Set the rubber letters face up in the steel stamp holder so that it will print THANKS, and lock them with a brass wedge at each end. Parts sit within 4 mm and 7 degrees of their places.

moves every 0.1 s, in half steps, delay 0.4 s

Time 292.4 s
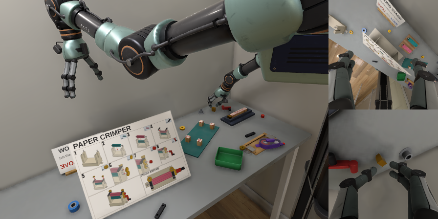C529 R561655539471588538405475484028t500477645i512522647m488521646e617553469 L427558409500600500537500593126t500575645i512426647m488426647e487525363

R497492497495562496500
R497492497494564498500
R500492497494562498500
R500492497494560498500
R498492499494556498500
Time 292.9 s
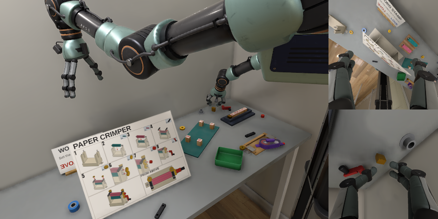C529 R561654539495590544408479534028t500477645i512522647m488522646e611557468 L427558409500600500537500593126t500575645i512426647m488426647e487525363

R498492499494548501500
R500494497497532500500
R503494497498518499500
R503496497500510500500
hold
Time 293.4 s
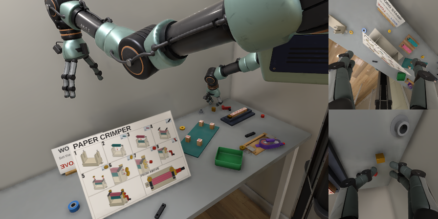C529 R561653539518592535438483576028t500477645i512522647m488522646e599560469 L427558409500600500537500593126t500575645i512426647m488426647e487525363

hold
R500498497500502500500
R503500497500510500500
R503504497500516500500
R504510495500512500500
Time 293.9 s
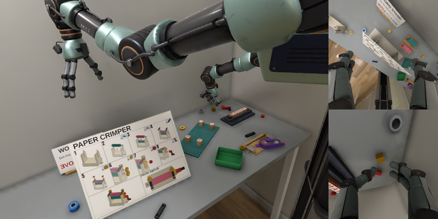C529 R561652539522592531449484584028t500477645i512522647m488522646e597560470 L427558409500600500537500593126t500575645i512426647m488426647e487526363

R503514497
R503518497
R501520498
R503518497
R501512496
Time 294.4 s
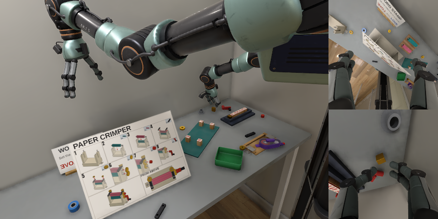C529 R561655539525592529456484588028t500477645i512522647m488522646e593561469 L427558409500600500537500593126t500575645i512426647m488426647e487525363

hold
R501498498
hold
hold
Rt500504500i500494499m500497500
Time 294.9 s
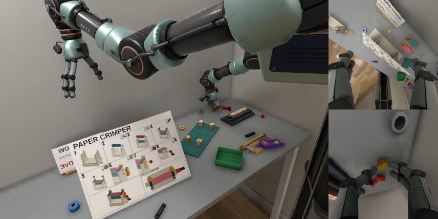C529 R561659538525592529455484588028t500477645i512522647m488522646e589562469 L427558409500600500537500593126t500575645i512426647m488426647e487526363

Rt500505500m500496500
Ri500494499
Rt500505500i500495500m500496500
Rt500504500m500496500
Rt500499500i500501500m500496500
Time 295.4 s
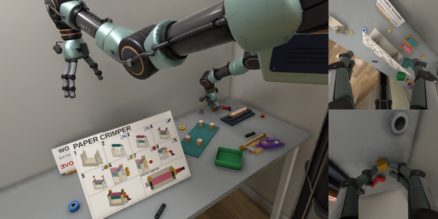C529 R561659539525592529455484588022t500480645i512519647m488520646e589562469 L427558409500600500537500593126t500575645i512426647m488426647e487526363

Rt500509496i500493497m500495498
Rt500518492i500486494m500489495
Rt500522490i500482493m500487494
Rt500518491i500481492
Rt500516493i500478491m500494498
